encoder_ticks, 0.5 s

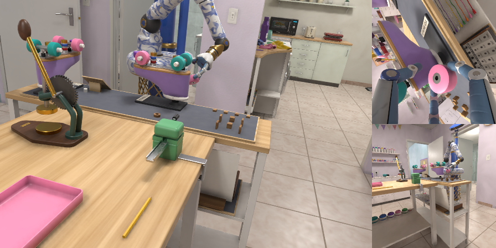R joints -63 44 19 111 -68 76 24, 332 324 912, 73 -40 -56, 1 82 -57, 60, tips 0 -36 147, 35 19 147, -33 19 147. Torso joints 542. Base. Camera 1672 651 1246, -90 -22 -39, -27 96 10
1332,2551,2260,3308,1270,2918,2316,60,0,-36,147,35,19,147,-33,19,147,542,0,0,2048

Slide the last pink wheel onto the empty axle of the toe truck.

1309,2422,2231,3459,1385,2931,2740,44,0,-36,147,18,14,143,-18,14,143,541,0,0,2048
